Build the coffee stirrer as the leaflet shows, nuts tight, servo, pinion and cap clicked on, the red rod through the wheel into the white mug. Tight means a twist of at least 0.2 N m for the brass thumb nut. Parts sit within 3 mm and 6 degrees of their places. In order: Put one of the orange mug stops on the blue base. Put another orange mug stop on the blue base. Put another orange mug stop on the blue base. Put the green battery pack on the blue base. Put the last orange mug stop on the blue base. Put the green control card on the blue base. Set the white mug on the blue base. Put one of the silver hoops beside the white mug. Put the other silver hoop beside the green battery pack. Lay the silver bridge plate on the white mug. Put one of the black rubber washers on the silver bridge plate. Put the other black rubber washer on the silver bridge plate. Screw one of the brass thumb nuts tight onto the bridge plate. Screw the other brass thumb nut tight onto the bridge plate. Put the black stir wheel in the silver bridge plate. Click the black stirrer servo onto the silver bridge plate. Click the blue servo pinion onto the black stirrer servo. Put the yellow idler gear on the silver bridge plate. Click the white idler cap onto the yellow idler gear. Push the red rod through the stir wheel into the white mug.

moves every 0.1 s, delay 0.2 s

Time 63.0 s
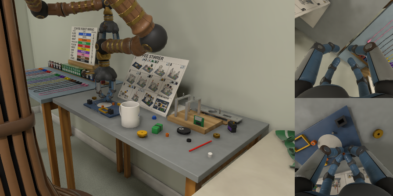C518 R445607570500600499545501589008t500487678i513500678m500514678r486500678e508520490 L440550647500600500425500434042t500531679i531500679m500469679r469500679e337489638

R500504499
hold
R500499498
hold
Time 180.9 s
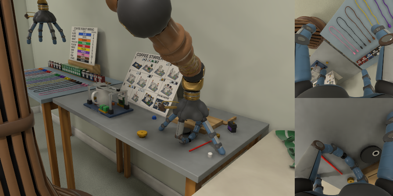C518 R544616464500600500567500575014t500483661i638500664m500517661r361500664e503499381 L344535637500600500430500571195t500609679i610500679m500391679r390500679e262413598

R499490499 Lt500488500i491500500m500509500r509500500
R497478502500499500500i492500506 L500498499t500488500i488500500m500512500r512500500
R485472514500495500500i493500505r504500503 Lt500491500i488500500m500511500r512500500
R472473526500490500500i495500503r503500502 Lt500495500i488500500m500511500r511500500
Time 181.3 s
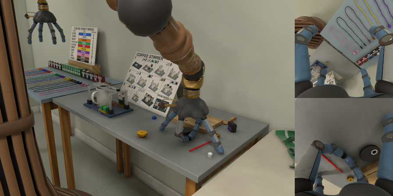C518 R544613464500600500567500575014t500483661i632500668m500517661r367500668e503498380 L344535637500600500430500571183t500600679i603500679m500397679r397500679e262413598

R465479533500486500500i499500501r501500501 Lt500496500i488500500m500512500r511500500
R463483535500485500500i499500500r499500499 Lt500495500i488500500m500512500r512500500
R462484536500485501500i500500499r500500499 Lt500494500i488500500m500512500r512500500
R462485536500486501500i501500499 Lt500492500i488500500m500512500r512500500
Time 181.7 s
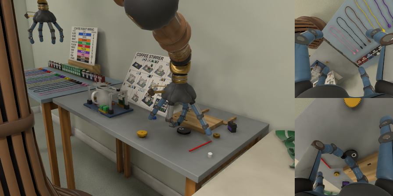C518 R532603476500600500553500585014t500483661i629500671m500517661r369500670e506495381 L344535637500600500430500571160t500592679i587500679m500412679r412500679e262413598

R462485536500486500500i497500501r504500502e520503526 Lt500492500i488500500m500512500r512500500
R463484535500486500500t500502499i495500503r507500504 Lt500491500i488500500m500512500r512500500
R463484535500485501500r508500504 Lt500491500i488500500m500512500r512500500
R463485535500485501500i496500502r506500503 Lt500490500i488500500m500512500r512500500
